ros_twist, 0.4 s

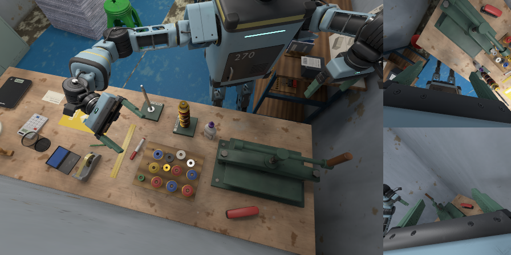R 447 -554 497, 74 66 -10, 55 -69 -47, 110. L 428 61 493, 0 0 -100, 0 -100 0, 110. Base. Camera 694 -418 985, -42 7 -91, 20 98 -1

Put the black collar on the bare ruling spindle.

right_twist: {linear: {x: -0.074, y: -0.050, z: -0.129}, angular: {x: -0.99, y: 0.06, z: 0.35}}
right_gripper: {position: 0.110}
left_twist: {linear: {x: 0.000, y: 0.000, z: 0.000}, angular: {x: 0.00, y: 0.00, z: 0.00}}
left_gripper: {position: 0.110}
cmd_vel: {linear: {x: 0.000, y: 0.000}, angular: {z: 0.000}}
